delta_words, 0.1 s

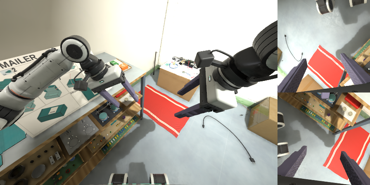R 162 287 221, -23 93 29, 32 -21 93, 90. L -57 332 264, 44 90 0, -90 44 0, 90. Base. Head 0 46. Camera 1225, 0 72 70, 100 0 0

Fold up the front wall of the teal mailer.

R away 1 tipaway 0 L right 0 B511500561 E500500
